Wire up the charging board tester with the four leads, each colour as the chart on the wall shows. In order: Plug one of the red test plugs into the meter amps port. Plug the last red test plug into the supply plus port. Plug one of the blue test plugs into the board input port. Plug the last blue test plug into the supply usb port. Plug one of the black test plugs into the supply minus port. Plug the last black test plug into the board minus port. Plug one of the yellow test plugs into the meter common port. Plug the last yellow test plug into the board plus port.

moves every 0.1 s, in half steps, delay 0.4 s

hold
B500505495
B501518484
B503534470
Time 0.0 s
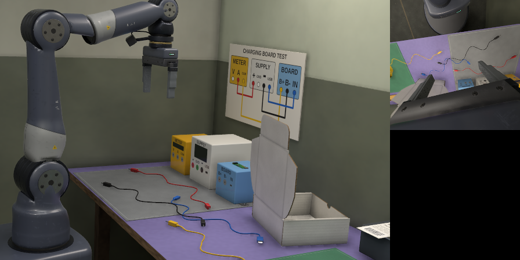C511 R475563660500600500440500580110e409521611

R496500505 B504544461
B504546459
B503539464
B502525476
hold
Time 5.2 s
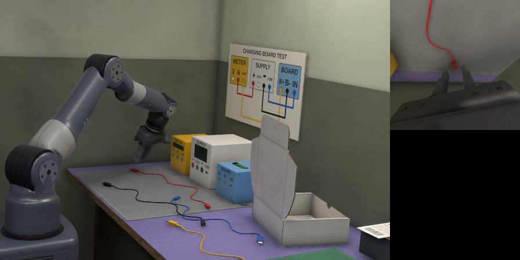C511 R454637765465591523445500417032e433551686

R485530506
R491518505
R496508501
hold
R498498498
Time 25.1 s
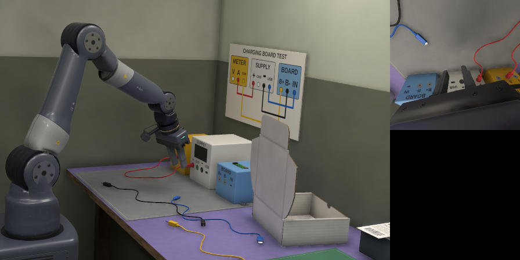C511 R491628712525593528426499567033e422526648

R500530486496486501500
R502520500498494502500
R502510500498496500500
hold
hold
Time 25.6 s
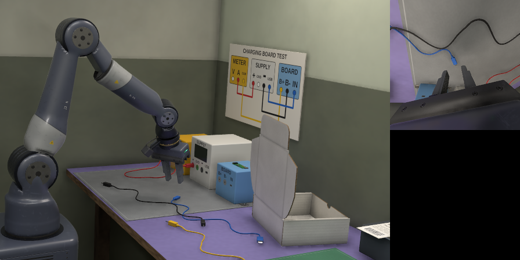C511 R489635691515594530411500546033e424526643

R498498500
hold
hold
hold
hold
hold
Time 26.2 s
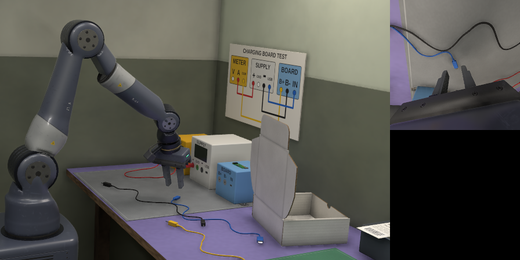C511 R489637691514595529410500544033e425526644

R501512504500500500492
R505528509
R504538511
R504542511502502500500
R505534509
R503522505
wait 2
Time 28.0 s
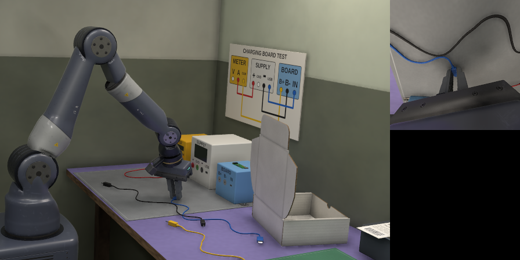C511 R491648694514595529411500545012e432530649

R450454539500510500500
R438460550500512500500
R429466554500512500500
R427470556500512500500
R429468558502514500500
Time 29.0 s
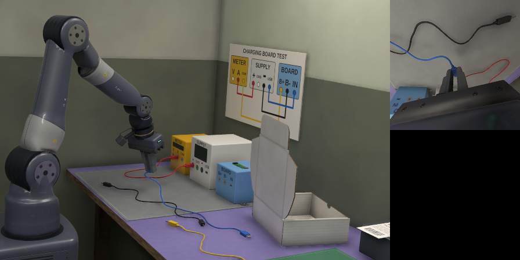C511 R466630715519595526419500559012e412524648

R597492460500518500500
R593494429502516500500
R588496412500516500500
R583498403500518498500
R581498403500518498500
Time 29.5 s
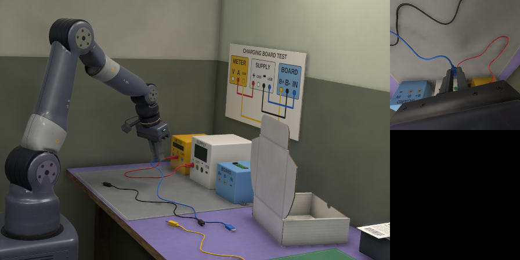C511 R480625720523595522431500572012e418526653

R583498401498518500500
R583498403498516500500
R577500412498516500500
R569498427500514498500
R551498453500510498500
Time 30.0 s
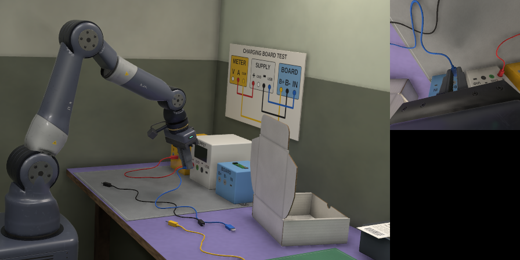C511 R503624695526595519443499582012e425527646

R533498479498506500500
R519500493498504500500
R508500497
R502498498
hold
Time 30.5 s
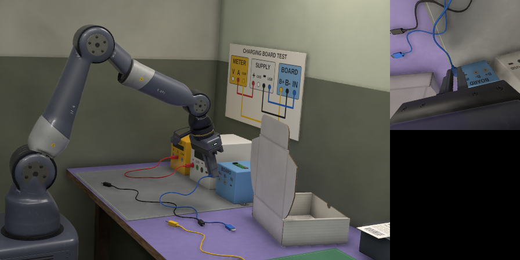C511 R519624679528595516452499588012e432529643

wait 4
R500508516
R501518535500500498500
R506530543
R510534544502500498500
R517536535
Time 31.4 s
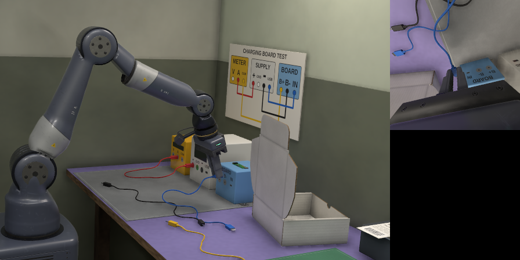C511 R521624679529595515453500588012e435530644

R519532519
R521518511
R519506509
R515500508500500498500
R515500508
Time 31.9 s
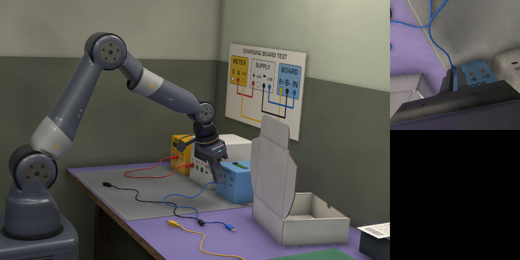C511 R524633690529594516453500588012e442535650

R517498509503500496500
R523498511
hold
R515498508
hold
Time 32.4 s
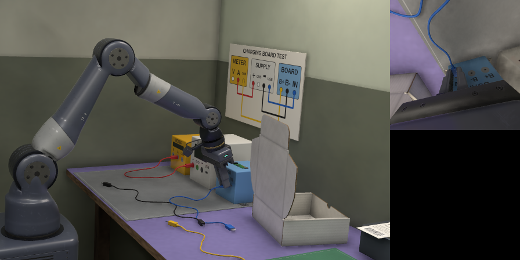C511 R528635692530594516453500588012e445538651

hold
R517498509503500492500
hold
R510498503503498496500
R498498500
R496498497502500498500
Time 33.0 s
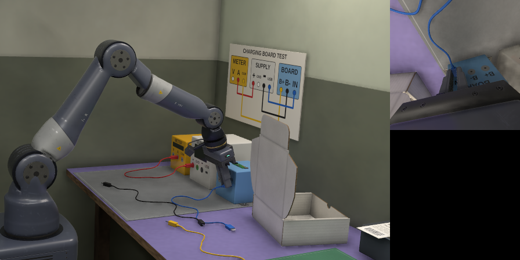C511 R529635692529594515454500589012e446539652

hold
hold
hold
hold
R498498498500500500510
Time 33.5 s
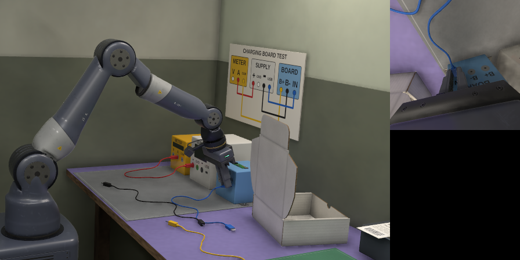C511 R529635692530594516454500589012e445538652

hold
hold
hold
hold
hold
R493482495
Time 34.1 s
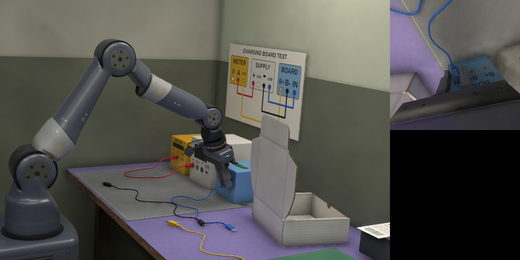C511 R529635692530594516454499589022e445538652

R487464490500504500500
R487458476500520498500
R490462460500536498515
R495476451500550498500
R500490447500556498500
R502496448500558498500
R502496446500560498500
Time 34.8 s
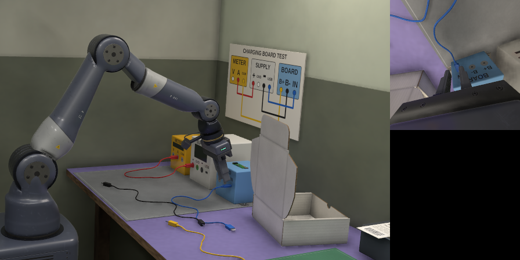C511 R527627687533594512467500594028e439534649

R500496445499560496500
R500498445499558496500
R500498445498560498500
R498496447498558498500
R498496447498558498500
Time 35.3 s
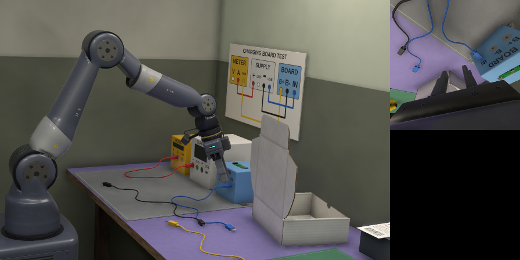C511 R527626673536593492521500598037e438532647

R498496447498560498500
R496498447498560498500
R495498449498558498500
R495502451498560498500
R494510457498558500500
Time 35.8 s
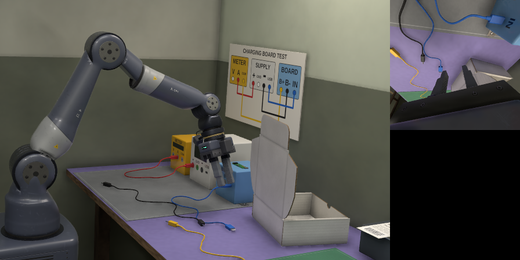C511 R527625658528592472571500571037e441534646

R495516465498554500500
R496520473498548500500
R494518483498534500500
R495512491498520500500
R499506496500510500500
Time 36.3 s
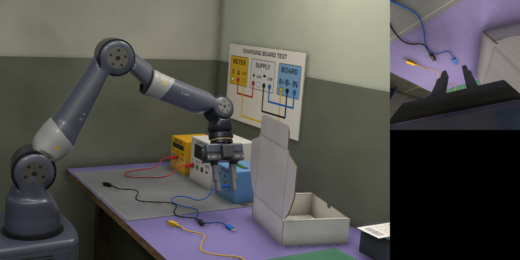C511 R526627647512591461596500529037e446537646

R498502498500504500500
hold
hold
hold
hold
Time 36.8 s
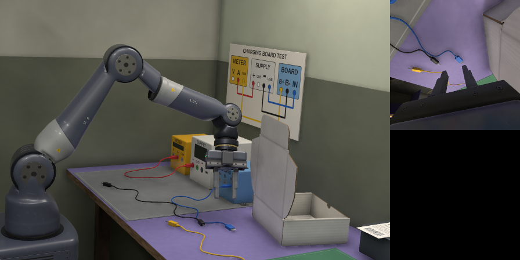C511 R525630644502591458600500505037e452541646

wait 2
R501508494500492500492
R503518490500482500500
R506526489500474500500
R506528487500470498500
R506532485500468498500
R506534485500468500500
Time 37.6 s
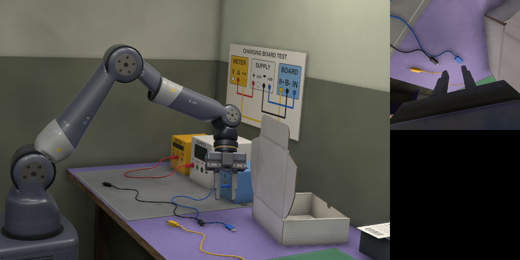C511 R526632643504591458600500509029e451541646

R509538483500474500500
R509542481500482500500
R507536483500490500500
R504524488
R501512494
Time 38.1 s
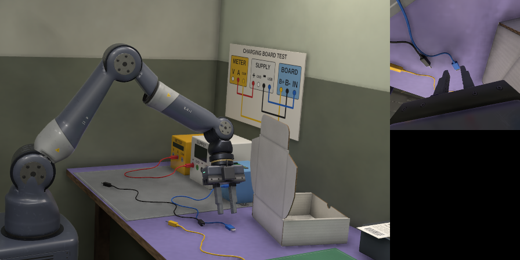C511 R528641640515591461593500537029e451540644

hold
hold
R498498500500500500471
hold
hold
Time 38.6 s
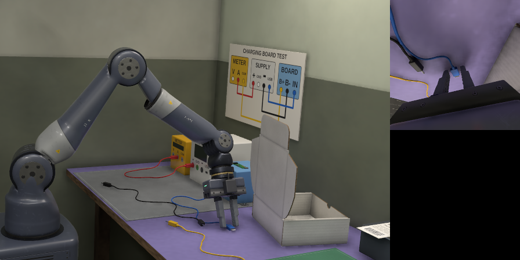C511 R529648637518591462590500543029e454543643

hold
hold
hold
R498482500
R497462506500496500500
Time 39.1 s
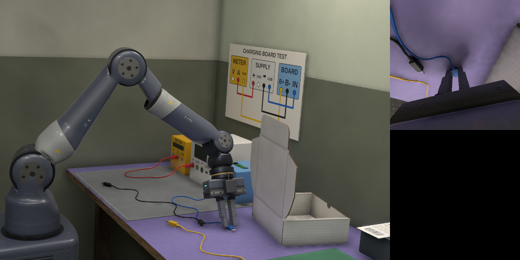C511 R529648637518591462590500543016e454543643

R493444521500484500500
R486436538500470500500
R477436557500458500500
R473442573500450500500
R470458583500446500500
R467474586502446500500
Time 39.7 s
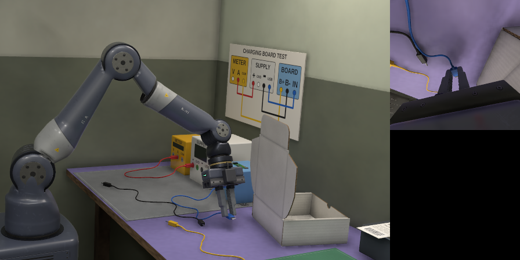C511 R528637641523591464585500553016e447537643

R467486590502446500500
R464494594500446500500
R464498598500446500500
R462498597502446500500
R462498597502446500500
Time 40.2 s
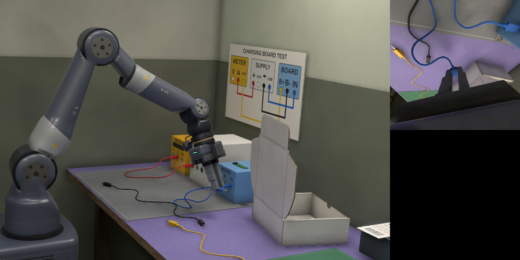C511 R520628661536590478553500585016e435531645

R461496599500444500500
R462492597500444502500
R460488595502446502500
R468486584502452500500
R478486566500458500500
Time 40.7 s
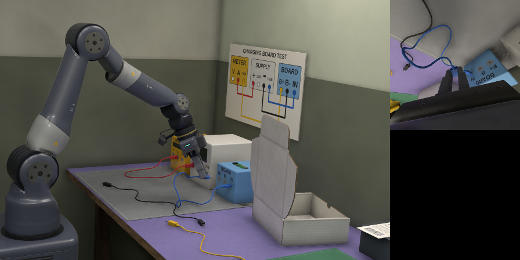C511 R510627688543590498504500600016e427528649

R493492546500470500500
R505496523502482500500
R507498509502490500500
R504496503
hold
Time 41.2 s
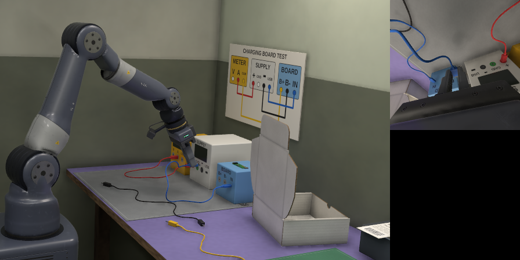C511 R502624712539591517458501591016e425528653

hold
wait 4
R498506512
R500516528
R500526540500498498500
R504532543
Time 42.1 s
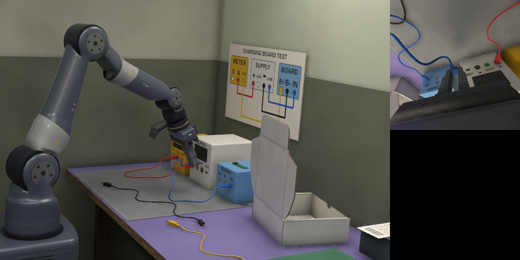C511 R503624713538591520454500589016e425529654

R509534534502500498500
R515534522
R518522513
R519512509500500498500
R517504507
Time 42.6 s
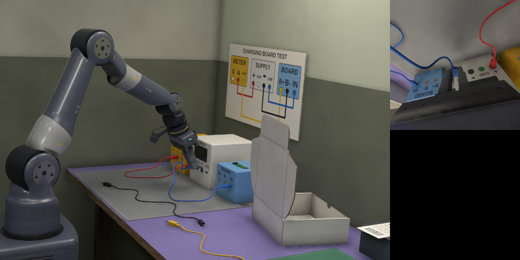C511 R504631723538590520453500588016e430533661

R514500504
R513498506
R515498506502500498500
R519498509503500496500
R521498509
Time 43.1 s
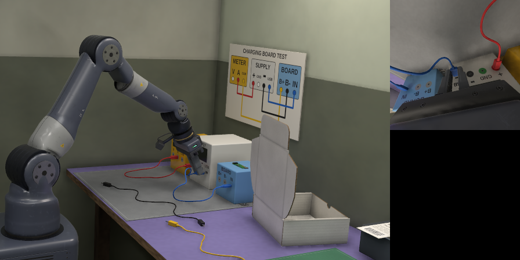C511 R508635726539590520454500589016e434536664

R517498509503500496500
hold
hold
R517498509
hold
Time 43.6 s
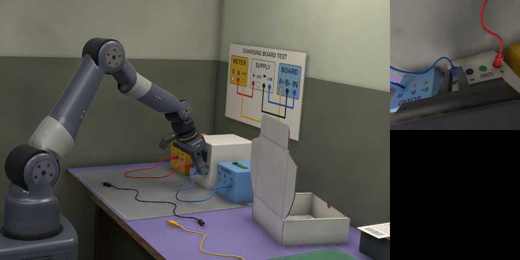C511 R511635727538590520453500588016e436538666

R508498503503500496500
R498500498502500498500
R496500497
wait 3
R498498498500502500510
hold
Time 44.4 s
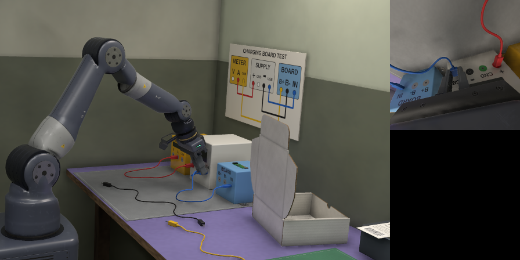C511 R511635727539590521453500588016e436538666

R496498497500500500500
R498498498
hold
hold
R491482493
R479466489500496500500
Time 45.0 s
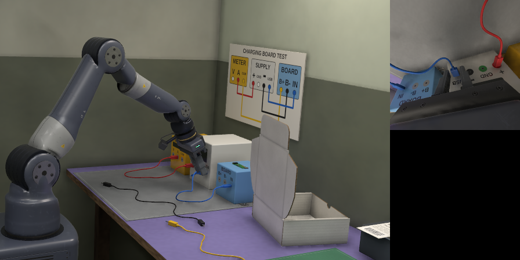C511 R510635727539590520454500589026e435538666

R457460488500480500500
R439466487500462502506
R429480490500450500500
R426494491500442500500
R426500491498440502500
R425500491498440502500
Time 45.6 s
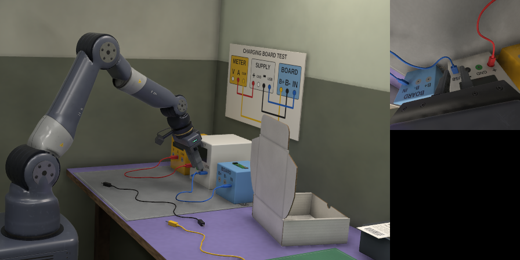C511 R504629725537590524444500583026e429532659

R423500491500440500500
R425500489500438500500
R423498487500438502500
R423498489500438502500
R423500487498438500500
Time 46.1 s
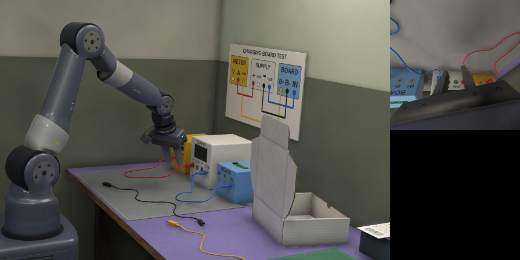C511 R483628723519590539410500543032e421527651

R423502487498438500500
R423506487500440500500
R427510485500440500500
R427514485500438500500
R433520486500442500500
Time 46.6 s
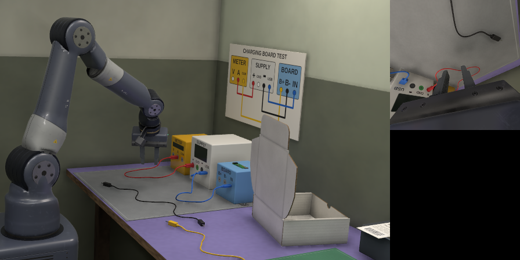C511 R462628720494590542401500486032e416525648

R443528490498446502500
R456530496498452502500
R474526500500464500500
R488518500500478500500
R494510499500488500500
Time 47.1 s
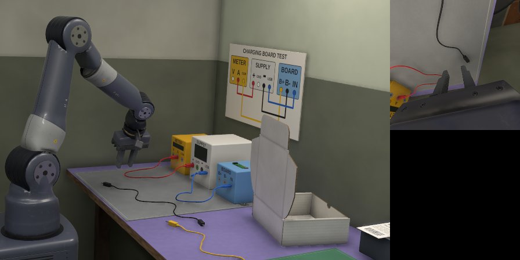C511 R443632716473591533424501435032e416525650

R498504500
R498502500500498500500
hold
R500498498
hold
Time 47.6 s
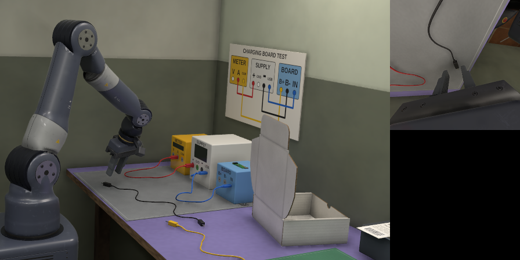C511 R437637716466591524442500418032e418527654

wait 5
R494512501500500500492
R487526504
R483536508500502500500
R483538508
R485532506
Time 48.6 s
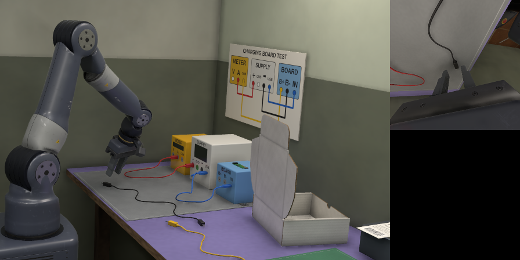C511 R437638717465591524442500418031e418527655

R491520505
R496510501
hold
hold
R500498498502500500476
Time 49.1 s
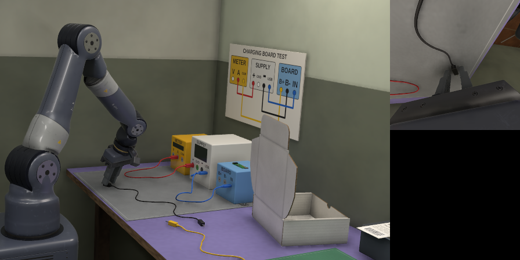C511 R433647719466591524442499419024e421530661

hold
hold
hold
hold
hold
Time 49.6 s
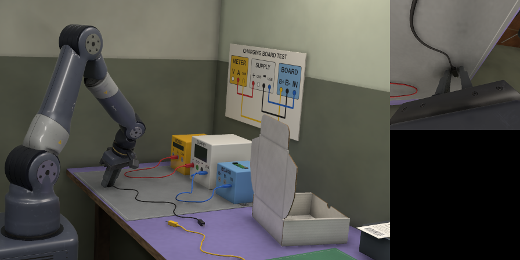C511 R433648719465591525442500419018e421530661

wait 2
R502480500500502500500
R506460501500506500500
R520448501500522500500
R536446501500540500500
R548448501500552500500
R554456502500556500500
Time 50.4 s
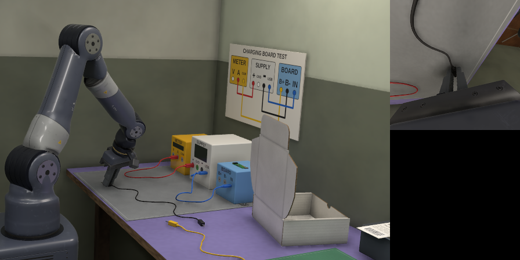C511 R433646719466591525441500419011e420529660

R560464503500560500500
R562470503500560500500
R564478503500558500500
R568486502500558498500
R571494500500560498500
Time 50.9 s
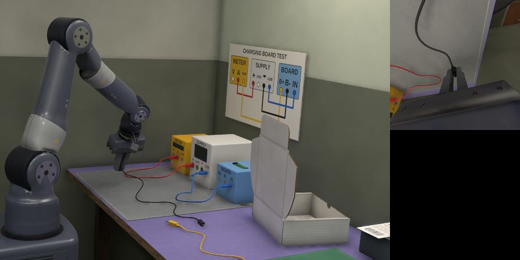C511 R443633720477591536416500446011e415525650

R573498499500560500500
R573498499500558500500
R573496499500560500500
R571496498500560498500
R569494496500560498500
